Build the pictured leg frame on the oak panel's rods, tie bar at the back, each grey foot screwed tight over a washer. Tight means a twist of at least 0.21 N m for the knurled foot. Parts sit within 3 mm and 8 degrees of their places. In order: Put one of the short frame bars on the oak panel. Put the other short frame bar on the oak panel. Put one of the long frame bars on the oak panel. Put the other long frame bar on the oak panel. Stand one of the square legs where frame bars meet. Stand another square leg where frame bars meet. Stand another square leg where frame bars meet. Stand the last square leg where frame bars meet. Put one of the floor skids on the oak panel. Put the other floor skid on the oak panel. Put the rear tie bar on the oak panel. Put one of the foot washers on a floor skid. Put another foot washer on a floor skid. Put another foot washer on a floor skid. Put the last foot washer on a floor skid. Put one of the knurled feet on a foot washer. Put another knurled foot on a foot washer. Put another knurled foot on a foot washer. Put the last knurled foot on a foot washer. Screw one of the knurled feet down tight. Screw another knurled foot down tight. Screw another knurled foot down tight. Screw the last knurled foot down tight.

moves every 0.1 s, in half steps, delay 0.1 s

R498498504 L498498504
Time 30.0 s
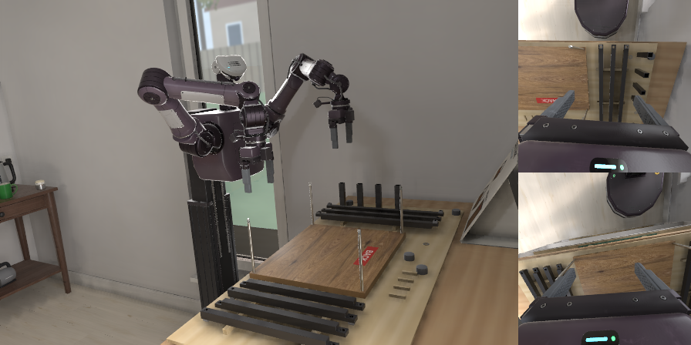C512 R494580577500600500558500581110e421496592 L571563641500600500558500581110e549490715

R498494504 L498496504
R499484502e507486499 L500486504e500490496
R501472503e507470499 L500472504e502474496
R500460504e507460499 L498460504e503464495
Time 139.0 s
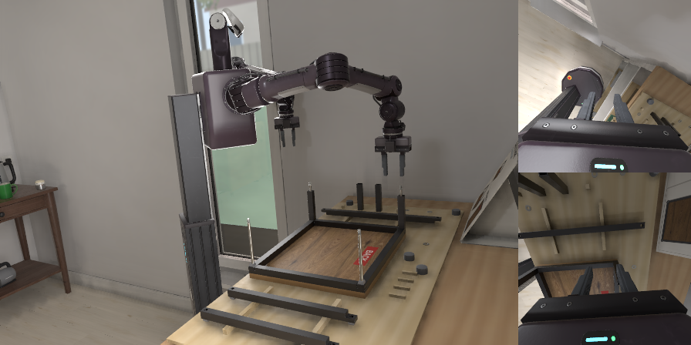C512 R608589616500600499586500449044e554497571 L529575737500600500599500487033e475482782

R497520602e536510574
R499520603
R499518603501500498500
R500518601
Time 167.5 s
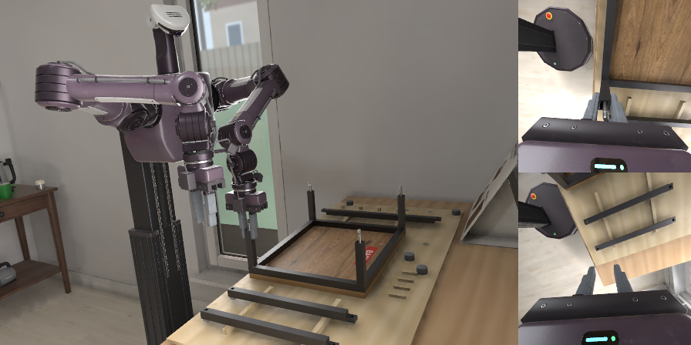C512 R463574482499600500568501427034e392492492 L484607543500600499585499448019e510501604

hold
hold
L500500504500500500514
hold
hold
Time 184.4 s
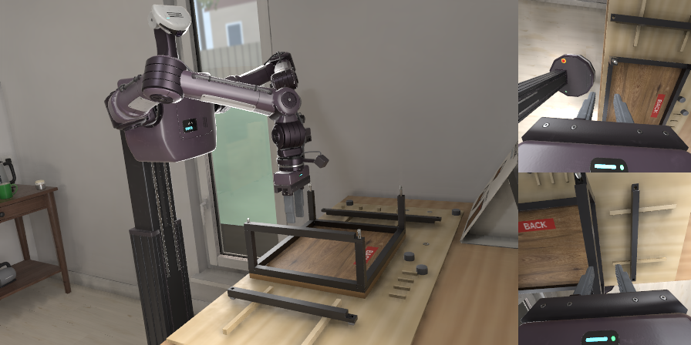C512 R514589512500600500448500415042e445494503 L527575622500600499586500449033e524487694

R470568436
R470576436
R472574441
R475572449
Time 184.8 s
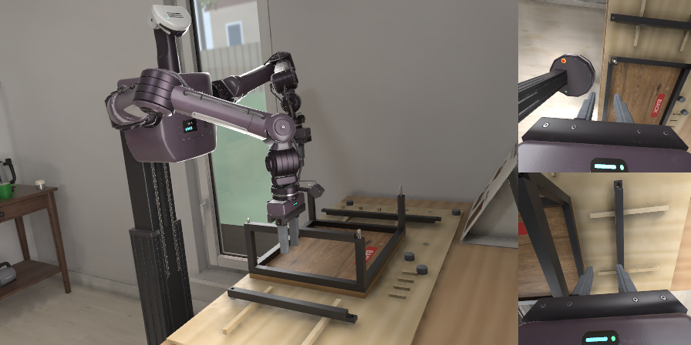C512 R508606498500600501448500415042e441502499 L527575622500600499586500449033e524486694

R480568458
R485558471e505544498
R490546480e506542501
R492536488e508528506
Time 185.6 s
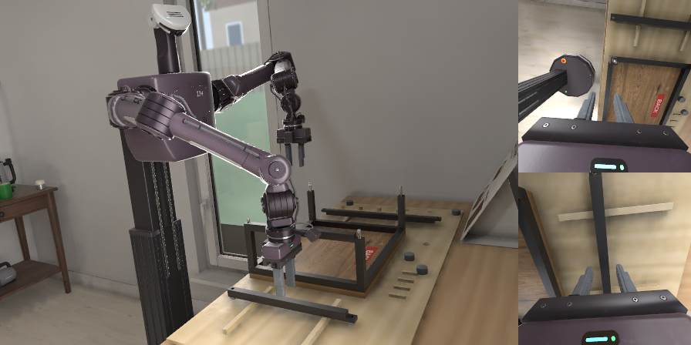C512 R505623490500600500448500415042e442513499 L527575622500600499586500449033e524486694

hold
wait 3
R499508502
R499516502
R499522502
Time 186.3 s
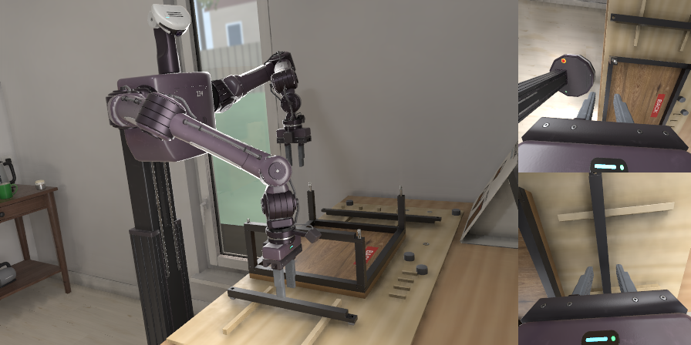C512 R505625490500600500448500415042e442514499 L527575622500600499586500449033e525486694

R500524500
R499526502
R497524501
R497520503
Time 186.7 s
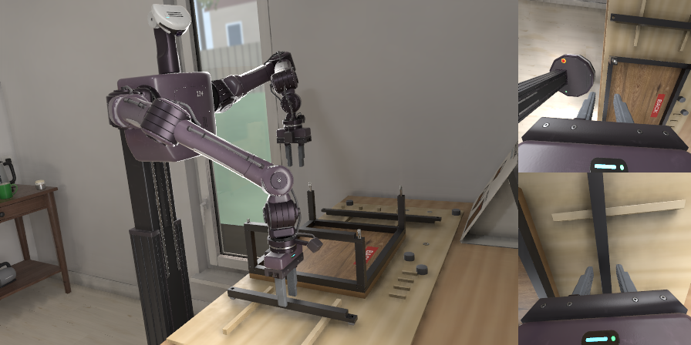C512 R505631490500600500448500415042e444518501 L527575622500600499586500449033e525486694

R497514501
hold
hold
R499498502498500499460
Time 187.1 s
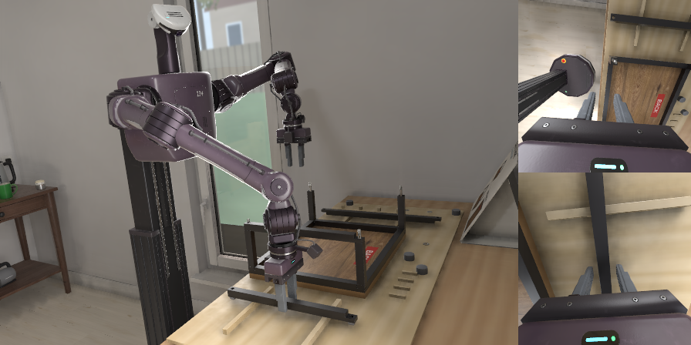C512 R505633490500600500448500415042e445519501 L527575622500600499586500449033e524486694

R497498501500500500460
R497498501500500500460
hold
R497498501500500500471
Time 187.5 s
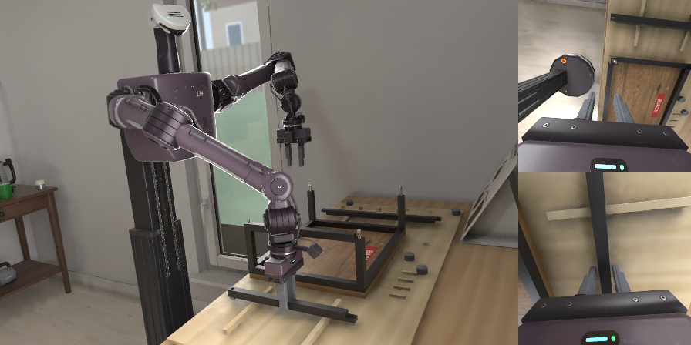C512 R505633490500600500448500415020e445519501 L527575622500600499586500449033e524486694

hold
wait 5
R497484501
R497466501
R499448502
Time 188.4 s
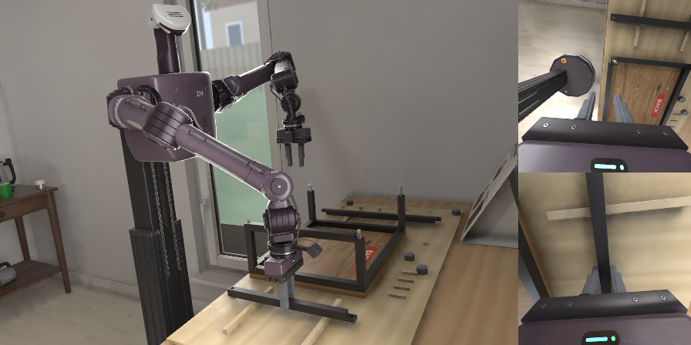C512 R505631490500600500448500415020e444517501 L527575622500600500586500449033e524486694

R497432501
R497416503
R497404507500502500500
R497402516500506500500
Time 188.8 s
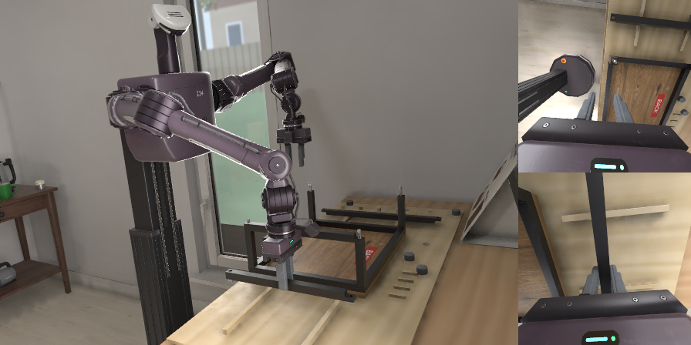C512 R505615490500600500448500415020e439507497 L527575622500600500586500449033e524486694

R495404524500510500500
R494410537500516500500
R494418550502522501500e494460504
R492430565502528501500e499466506
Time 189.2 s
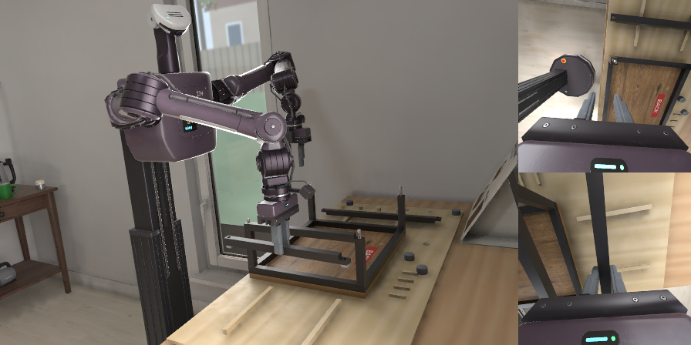C512 R505595497501600500439500421020e434498496 L526575622500600500586500449033e524486694

R491440577500532500500e503470508
R490452584499534502500e510468511
R491464586499536502500e518464517
R492478575500532500500e518472517
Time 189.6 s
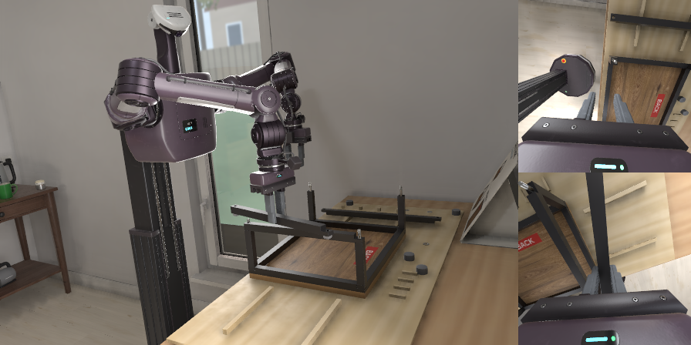C512 R503583513500600499421500438020e435490498 L526575622500600499586500449033e524486694

R492490560502524501500
R492498541502518501500
R495504526500512500500
R496504514
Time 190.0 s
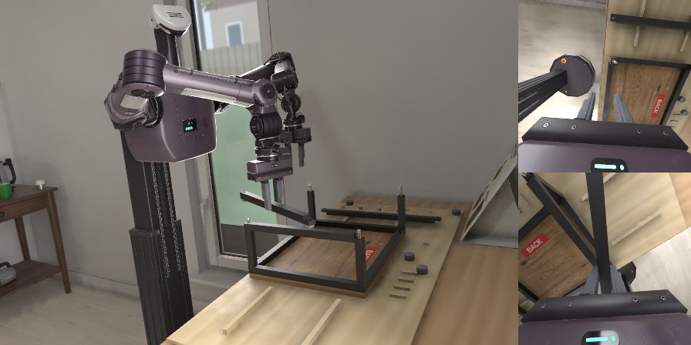C512 R502582525500600499412500453020e437489500 L527575622500600499586500449033e524486694

hold
hold
R497496501
hold
B502503507
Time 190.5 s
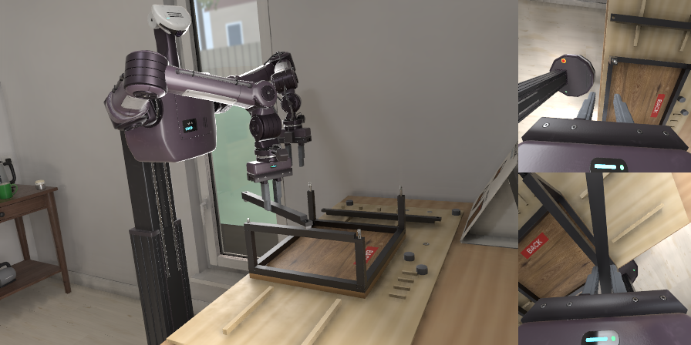C512 R502582526500600499411500454020e437490500 L527575622500600499586500449033e524486694

B506509520
B511516535
B515523547
R507498510 B518528557
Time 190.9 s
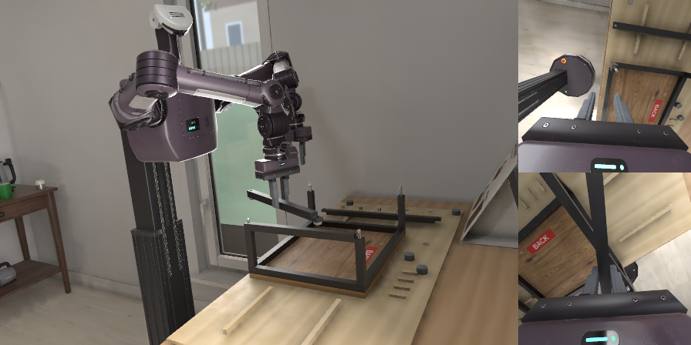C512 R513582535500600500415500448020e456490506 L530574632500600500589500455033e524486707

B520531565
B521533570
B522534572
B521534571
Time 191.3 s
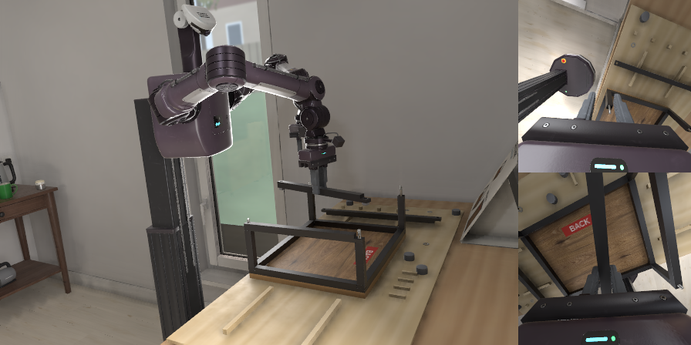C512 R545583565500600499427499431020e494490524 L542575664500600499597500475033e518486736

B520532567
B518529560
B516524551
B512518539
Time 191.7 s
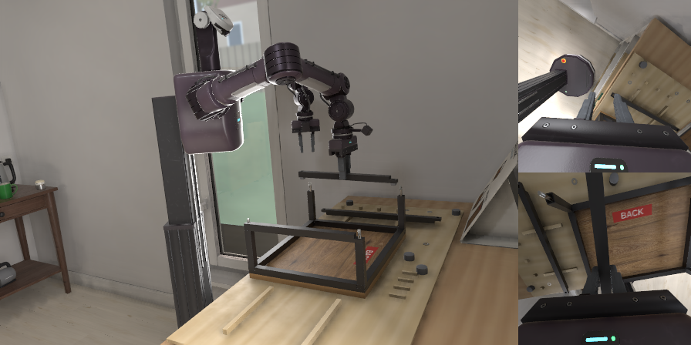C512 R567582600500600499442499418020e524489548 L545575696500600499600500494033e508486760

R494498493503502499500 B508512526
B503505512
hold
hold
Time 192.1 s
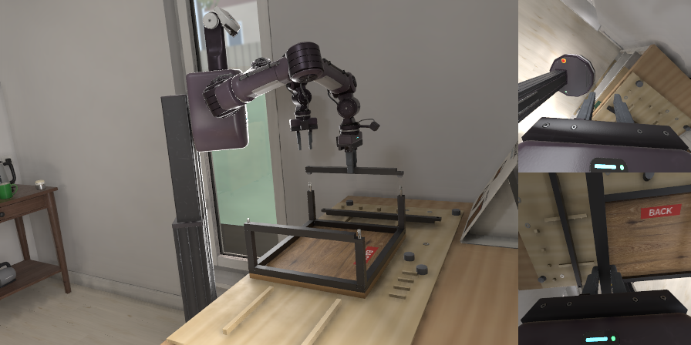C512 R573582612500600500447500415020e531490554 L544575707500600499600500501033e505486766

L498498499502500501500
hold
L500502504
hold
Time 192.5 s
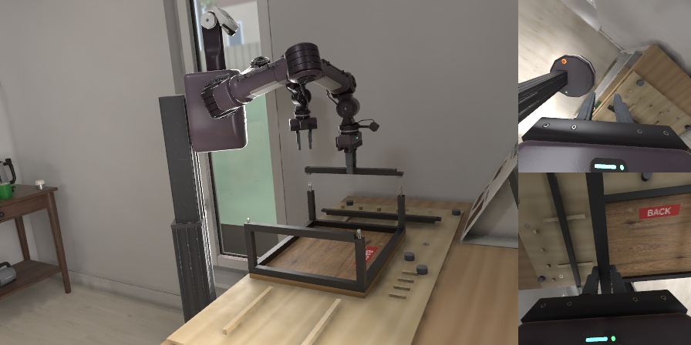C512 R573582611500600500447500415020e531490554 L544575705500600500600500501033e505486765

R496496498
hold
hold
R498506499
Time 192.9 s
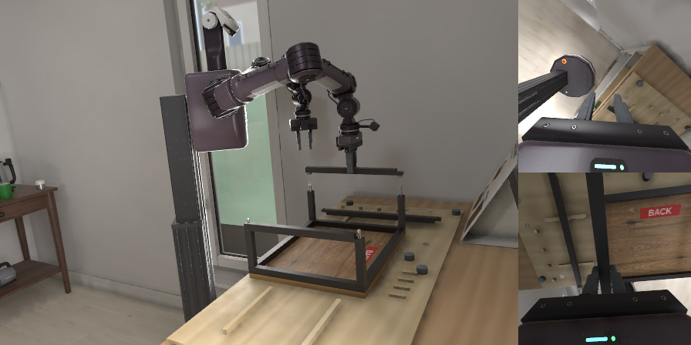C512 R573582611500600500447500415020e531490554 L544575706500600500600500501033e505486765

R500514500500498500500
R499518502
R497518501
R496516498
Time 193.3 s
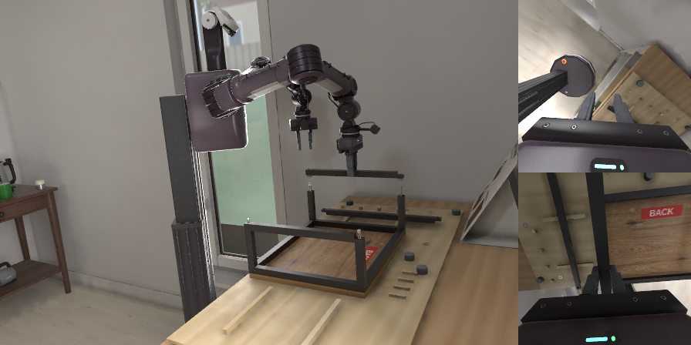C512 R573586611500600500448500415020e532492555 L544575706500600500600500501033e505486765

R496512498
R498506499
hold
hold
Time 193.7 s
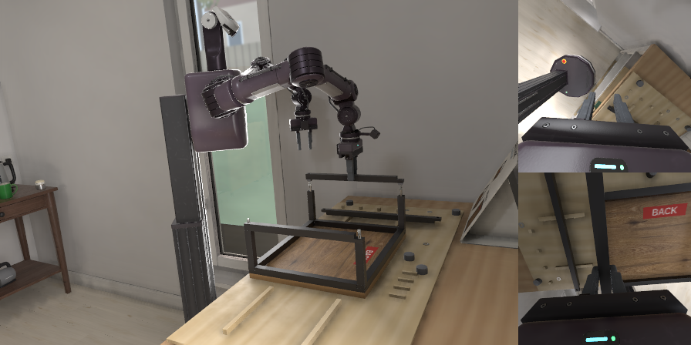C512 R573589611500600500448500415020e532493555 L544575706500600500600500501033e505486765

hold
hold
hold
R497496501
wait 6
R498502499
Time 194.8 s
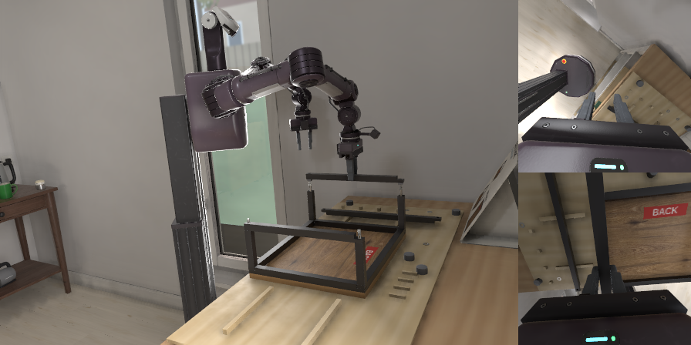C512 R573589611500600500448500415020e532493555 L544575706500600500600500501033e505486765

R499506497
R497512497
R496516498
R496512500
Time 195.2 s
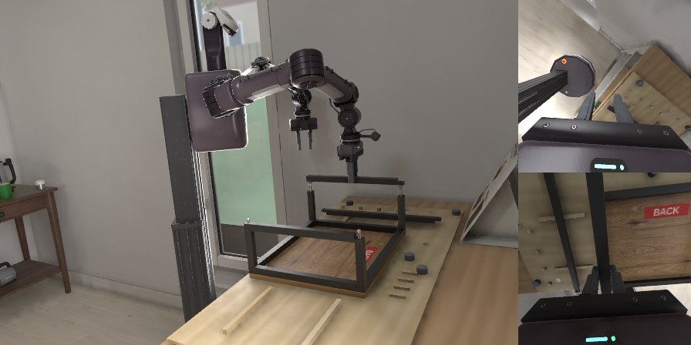C512 R573592611500600500448500415020e533494555 L544575706500600500600500501033e505486765

R498506499
hold
R495498497
R496498498
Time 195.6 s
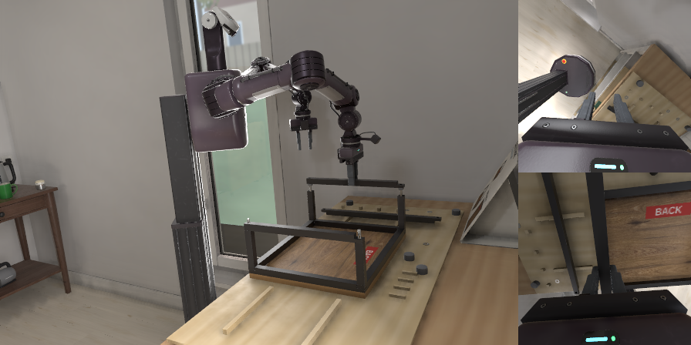C512 R573593611500600500448500415020e533495555 L544575706500600500600500501033e505486765

hold
R500498500
R499498502
R497498501
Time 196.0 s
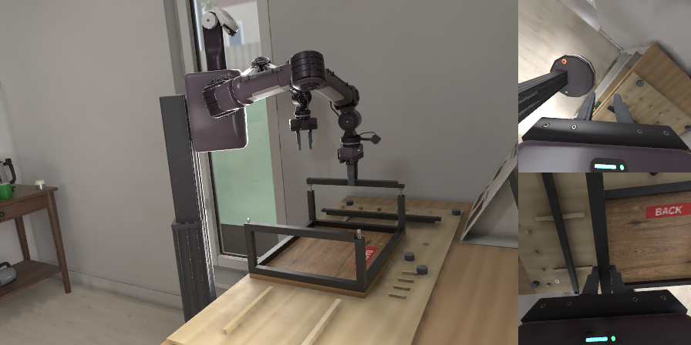C512 R573593611500600500448500415020e533495555 L544575706500600500600500501033e505486765

R496498500
R495502497
R496504498
hold
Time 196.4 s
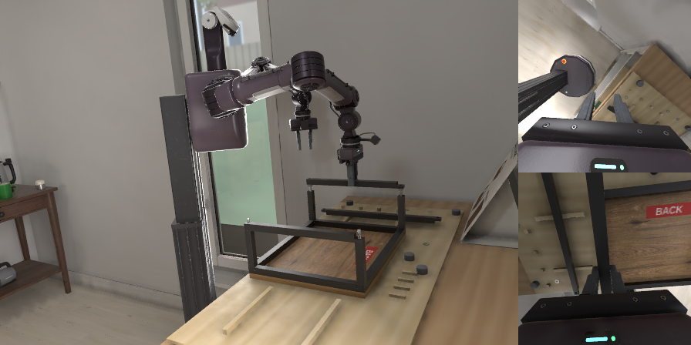C512 R573594611500600500448500415020e533496555 L544575706500600500600500501033e505486765

hold
hold
R496506498
R496514498
R498514499
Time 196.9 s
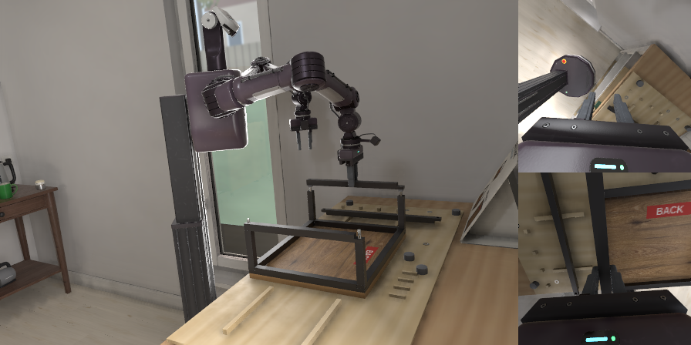C512 R573595611500600500448500415020e534497555 L544575706500600500600500501033e505486765

R498510499
R498506499
hold
R496498498
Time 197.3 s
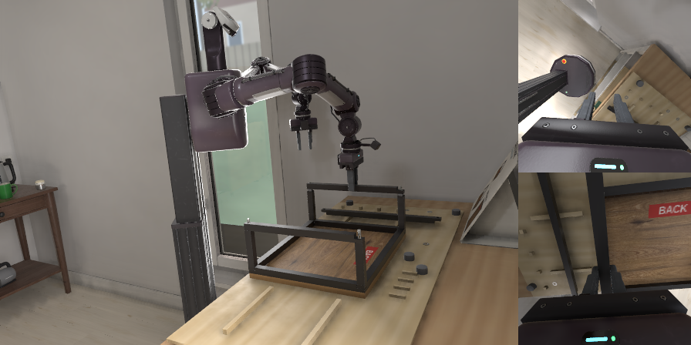C512 R573598611500600500448500415020e534498556 L544575706500600500600500501033e505486765

R497498497
hold
R500498500
R499498502
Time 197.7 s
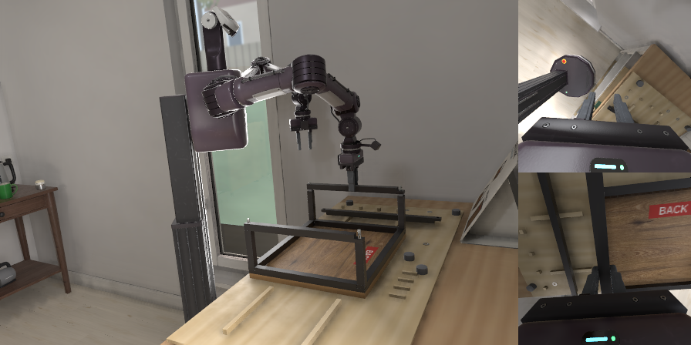C512 R573598611500600500448500415020e534498556 L544575706500600500600500501033e505486765

R497498503
R496498500
R494498499
R495502497
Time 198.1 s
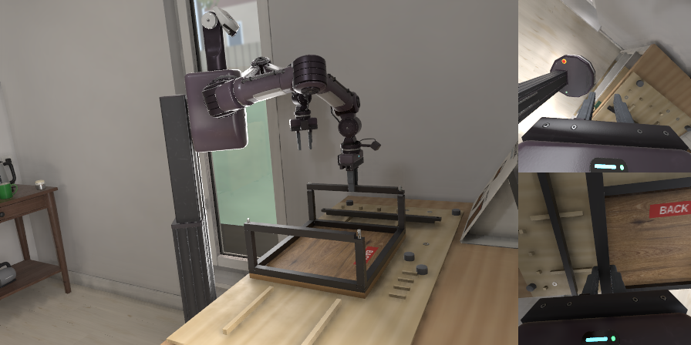C512 R573598611500600500448500415020e534498556 L544575706500600500600500501033e505486765

R499506497
R499506497
R498502499
hold
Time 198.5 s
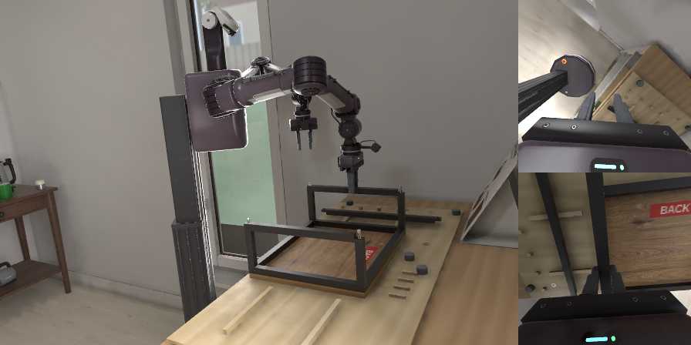C512 R573600611500600500448500415020e534499556 L544575706500600500600500501033e505486765

hold
hold
hold
R498500499500500500514
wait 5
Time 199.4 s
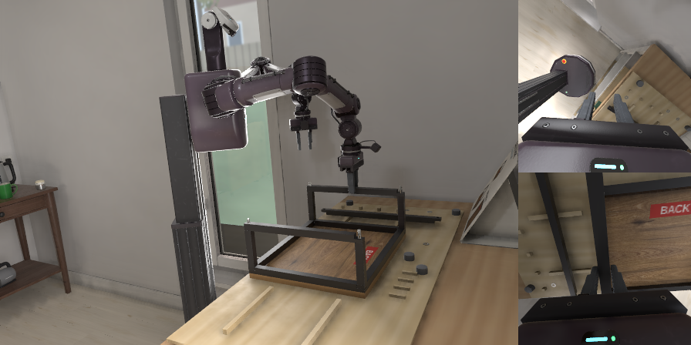C512 R573600611500600500448500415034e534499556 L544575706500600500600500501033e505486765

R496496498
R496482498
R498466499
R499452502e497474505
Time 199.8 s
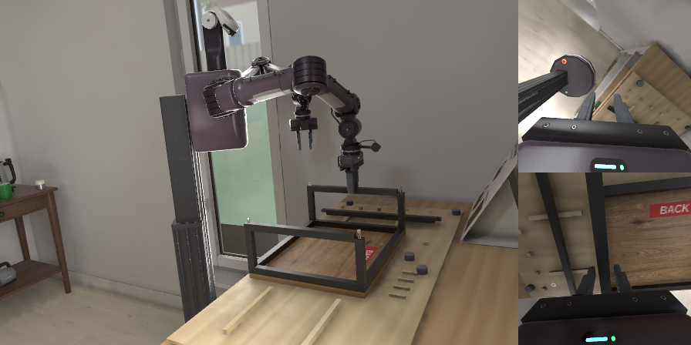C512 R573597611500600500448500415034e534497555 L544575706500600500600500501033e505486765

R504446506500500500508e498472508
R511454514e503476517
R521470521
R534498531
